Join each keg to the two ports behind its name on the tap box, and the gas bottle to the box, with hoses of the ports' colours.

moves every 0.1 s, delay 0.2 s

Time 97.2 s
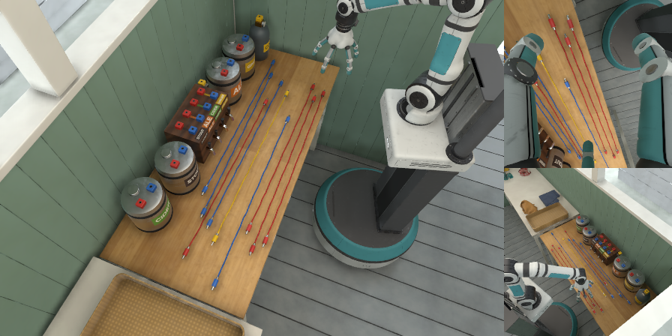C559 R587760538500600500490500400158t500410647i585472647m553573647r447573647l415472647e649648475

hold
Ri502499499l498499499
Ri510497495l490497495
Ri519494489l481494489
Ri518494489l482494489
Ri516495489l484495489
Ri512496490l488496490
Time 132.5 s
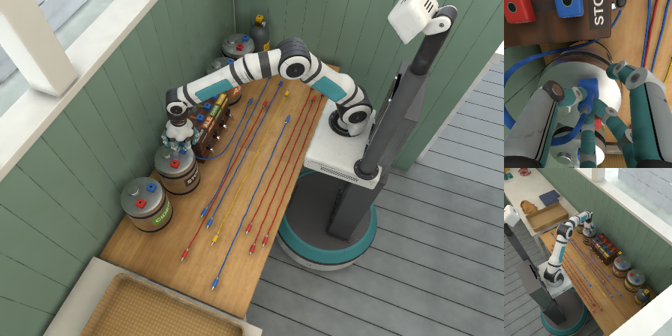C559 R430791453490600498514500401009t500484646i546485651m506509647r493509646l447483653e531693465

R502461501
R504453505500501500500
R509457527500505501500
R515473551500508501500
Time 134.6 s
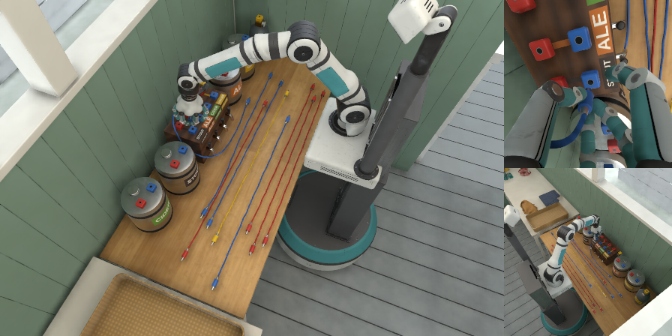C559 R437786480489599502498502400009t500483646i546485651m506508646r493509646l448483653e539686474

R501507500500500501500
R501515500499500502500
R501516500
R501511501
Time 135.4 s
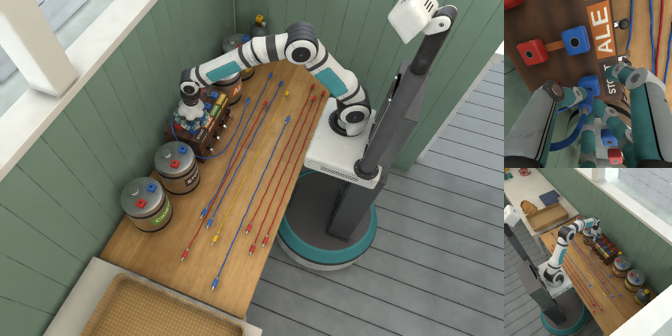C559 R437793480487599501498501400009t500484646i546485651m506508646r493509646l448483653e537687475

hold
hold
hold
R501510500
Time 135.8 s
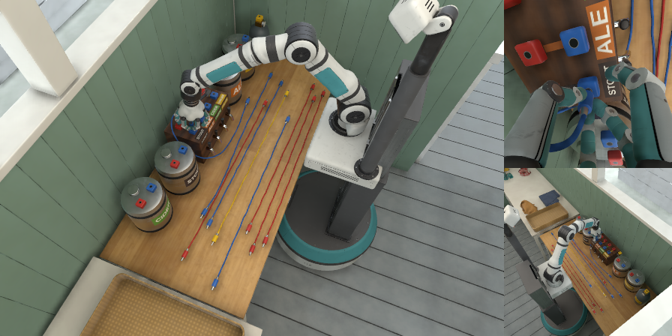C559 R437794479487599502498501400009t500484645i546485651m506508646r493509646l448483653e537687475

R501516500
R501519501
R502522501
R501521501
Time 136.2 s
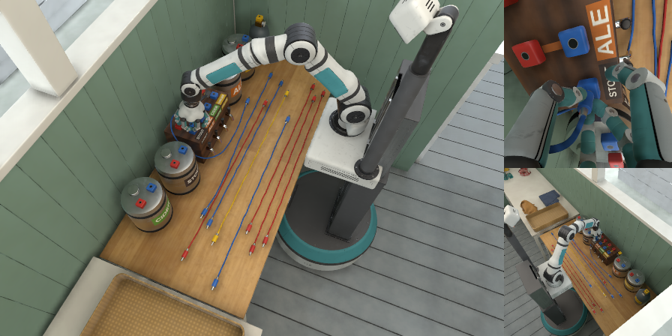C559 R437796479486599502498501400009t500484645i546485651m506508646r493509646l448483653e536688475

Ri493502497l508502498
R501513501
R501509501i493502497l508502498
R500505501i496501498l507502497
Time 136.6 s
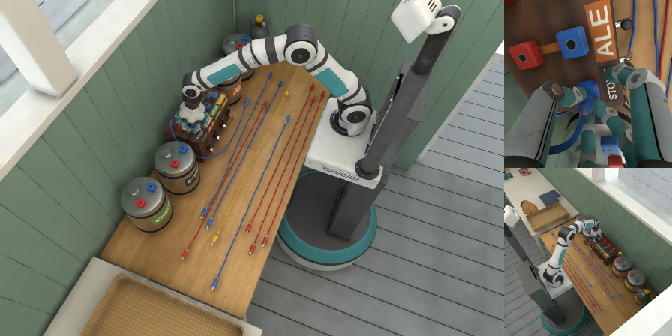C559 R437797479486599502498502400009t500484645i541487649m506508646r493509645l453485651e536688475

R500501501l506502497
Rl506502497
R501501501
hold
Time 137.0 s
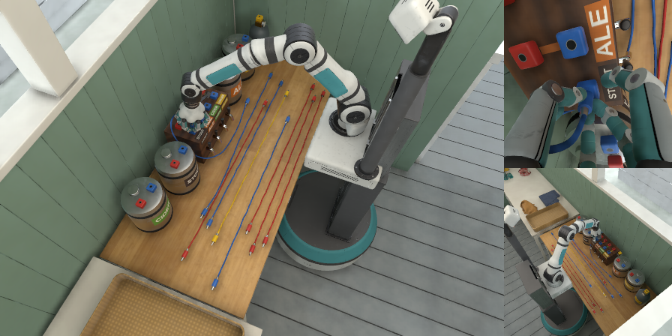C559 R437797479487599502498501400009t500484645i537488647m506508646r494509646l461487648e536688475

hold
Rt500504494i498501500m501501498r497503499l503501499
Rt500487496m506508500r494508500
hold
Rt500487496m506508500r494508500
Rt500485502m506508499r494508499
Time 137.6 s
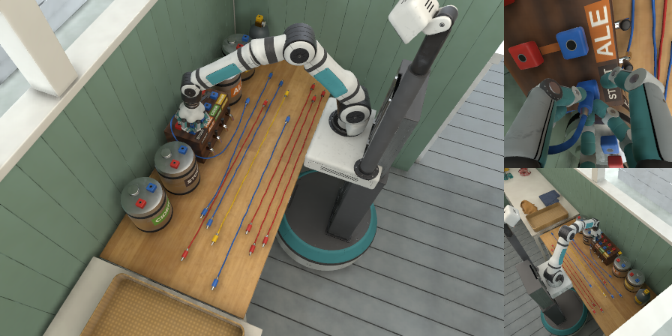C559 R437797480487599501498501400014t500481643i536488647m508510645r492511645l464488647e536688475

Rt500491505m506508499r494509500
R501499500t500495506m507510501r492511502
Rm507510502r493509502
hold
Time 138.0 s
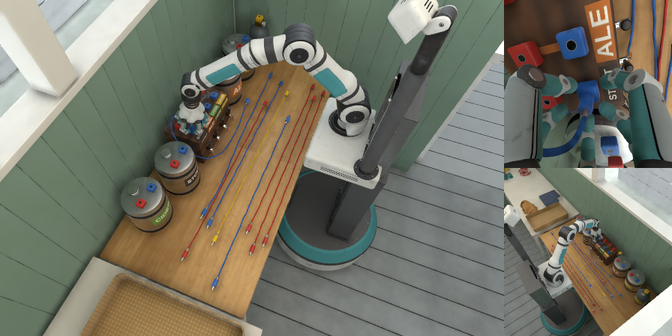C559 R437797480487599501498501400045t500463644i535489647m515521645r484522645l465488647e536688475

hold
R501487501
R501473501
R502461501
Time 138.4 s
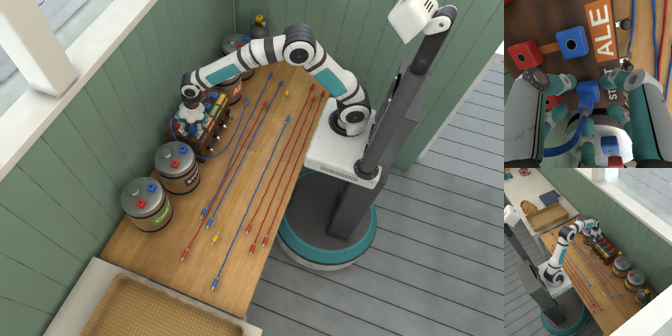C559 R437797479487599501498501400057t500463646i535489647m521529646r478529646l465488647e537688475

R502456500
R501455500
R501460500
R501475501
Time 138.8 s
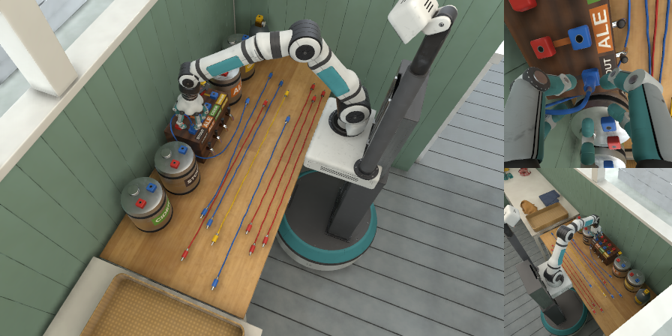C559 R437781479487599501498501400057t500463646i535489647m521529647r478530646l465488647e542683474

R501490501
hold
hold
hold
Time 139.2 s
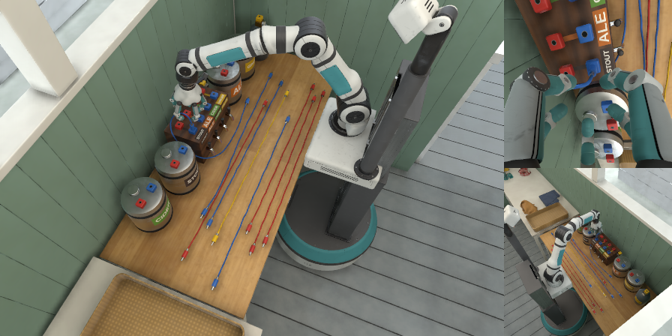C559 R437772480487599501498501400057t500463646i535489647m521529647r478530646l465488647e544682474

hold
R503491502500502500500
R505484505499507500500
R511484513497519501500
R517490520496531501500
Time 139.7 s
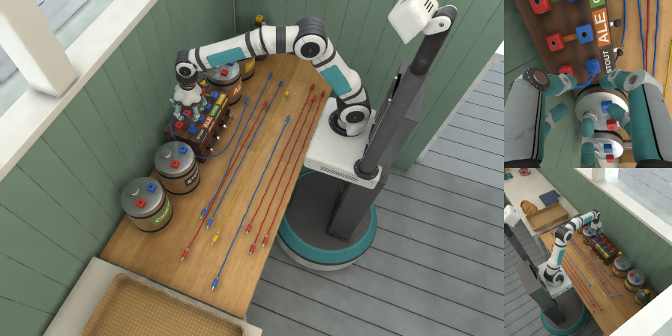C559 R438770480487599502496501400057t500463646i535489647m521529647r478530646l465488647e545682474

R521493524495537500500
R522496525495539500500
R521498524495539500500
R521498524496539500500
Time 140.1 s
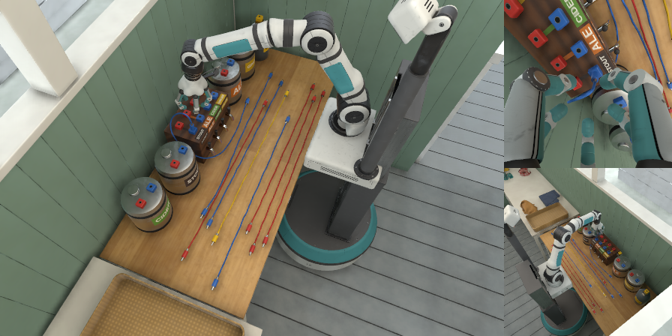C559 R443766487487599501459496409057t500463646i535489647m521529647r478530646l465488647e550678476

R521499524496539500500
R521501523496539500500
R520502523496539500500
R520503523496539500500
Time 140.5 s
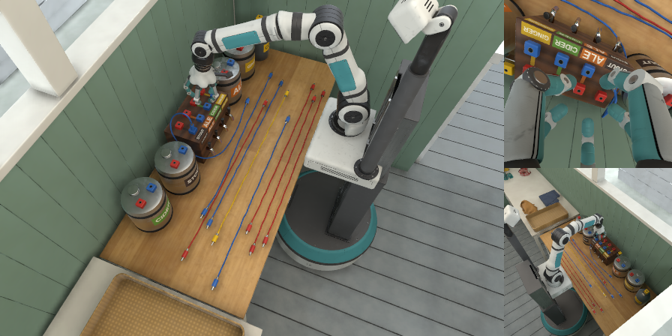C559 R452766497487599502416491446057t500463646i535489647m521529647r478530646l465488647e556675479

R520504523496539500500
R520506522496538500500
R520507521496538500500
R520508521497539500500
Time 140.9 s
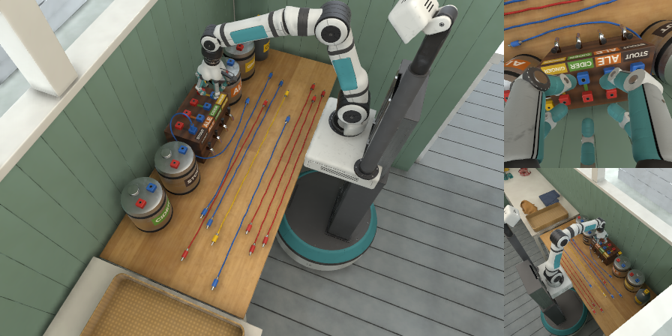C559 R460768506489599503401489501057t500463646i535489647m521529647r478530646l465488647e561673480

R519510521497539500500
R519511521497539501500
R519512521497539501500
R519512520497539501500
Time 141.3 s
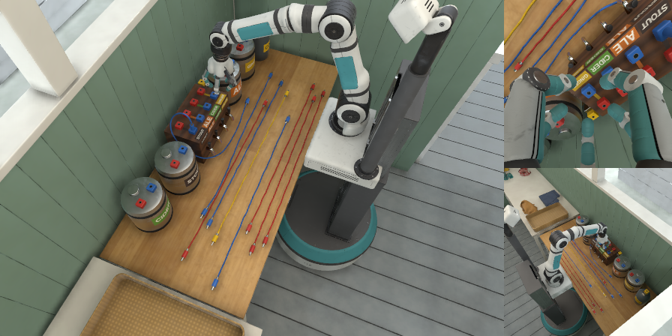C559 R469772516491599504421490561057t500463646i535489647m521529647r478530646l465488647e565672483

R519513520497539500500
R519515519497539500500
R519516519497539501500
R519517518497539501500
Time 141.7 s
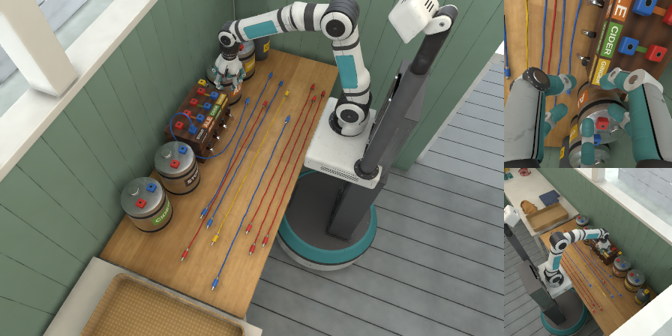C559 R477778525492600504468493594057t500463646i535489647m521529647r478530646l465488647e566672485

R518518518497539501500
R518519518498539500500
R519520518498539500500
R519521517498539501500
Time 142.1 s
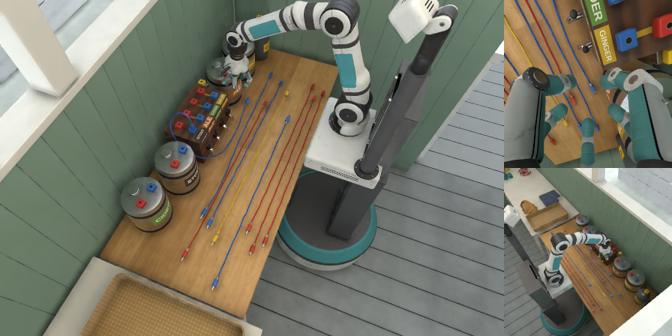C559 R484786532493600504524498597057t500463646i535489647m521529647r478530646l465488647e566673488

R518522517498539501500
R518523517498539501500
R517524516498539501500
R517524516498539501500
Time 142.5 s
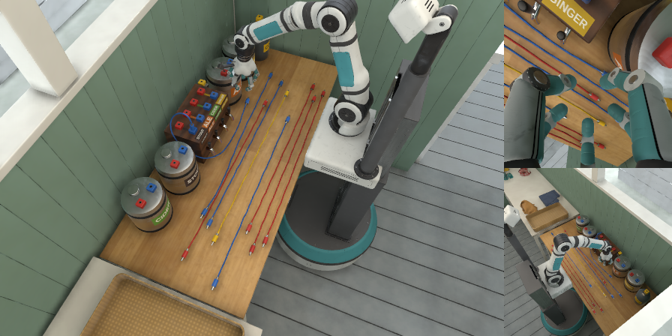C559 R491794539495600504568501573057t500463646i535489647m521529647r478530646l465488647e565674491

R517525517498539500500
R516527517498538500500
R515532516499536500500
R513535514499532501500
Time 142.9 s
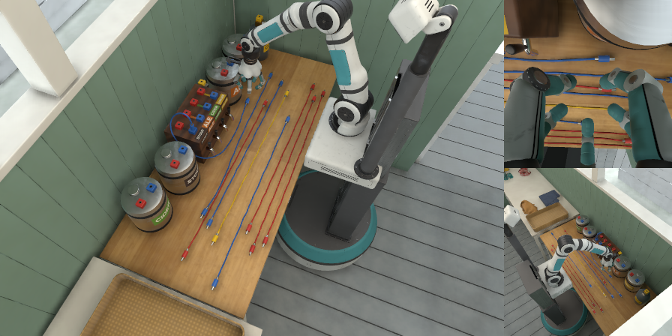C559 R498805546496600503597503524057t500463646i535489647m521529647r478530646l465488647e562676497

R508534509500520501500
R504529503
R501517500500501500500
R501506499
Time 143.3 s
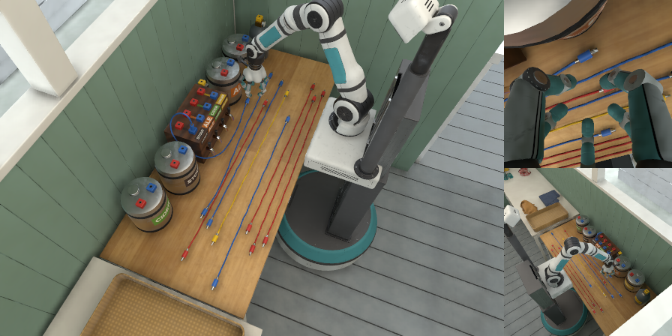C559 R503819551497600503598504480057t500463646i535489647m521529647r478530646l465488647e557682504

hold
hold
hold
hold
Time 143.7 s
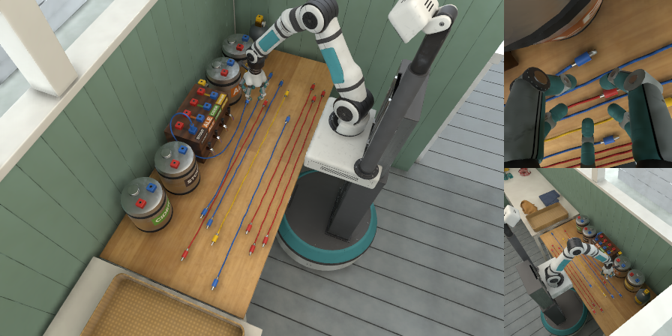C559 R503824551497600503598504479057t500463646i535489647m521529647r478530646l465488647e555684506

hold
hold
R500499499
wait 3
Rt500508500i517494501m495494500r505493500l508503500
